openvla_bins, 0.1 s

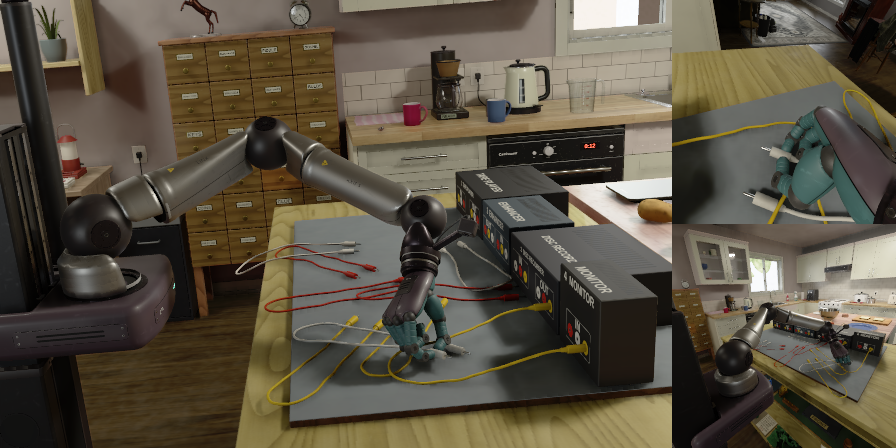R 151 206 1132, 37 93 -4, -69 24 -68, 0, tips 18 35 106, 19 56 108, 7 44 67, -10 40 59, -21 40 53. Base. Camera 547, -8 -96 -28

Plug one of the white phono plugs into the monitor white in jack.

135 120 124 122 117 130 0 127 126 129 127 130 129 128 128 127 128 128 128 128 128 128 128 128 128
